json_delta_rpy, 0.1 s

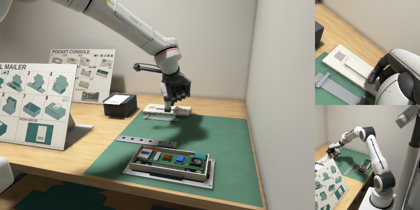R 669 -433 847, 2 0 -100, 100 -7 2, 22, tips 24 36 154, 24 97 157, 9 62 106, -14 57 93, -31 56 85. Base. Camera -175 -573 1199, 91 21 -36, 21 -98 -4

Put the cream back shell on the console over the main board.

{"arm": {"position": {"x": 20.1, "y": 7.7, "z": -0.4}}}
